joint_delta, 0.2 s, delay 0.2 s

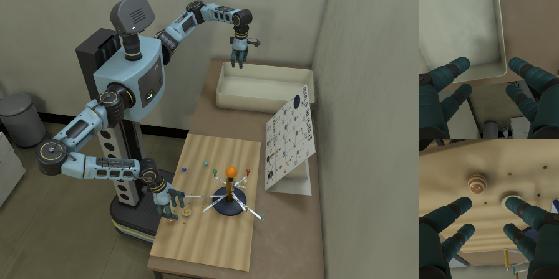R joints 83 105 -106 134 62 -54 -53, 369 -382 69, 37 1 -93, 1 100 1, 37, tips 19 -27 131, 19 26 131, -19 26 131, -19 -27 131. L joints 145 81 -128 114 104 -103 122, 386 370 272, 0 0 -100, 0 -100 0, 43, tips 19 30 131, 19 -29 131, -19 -29 131, -19 29 131. Torso joints 667. Base. Camera 738 -1008 1175, -24 66 -71, 94 34 0

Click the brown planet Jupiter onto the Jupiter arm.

R481510482478486540479501i500500500m500500500r500501500 L500500500500500500500501t500500500i500500501m500500501r500500501 B500500500
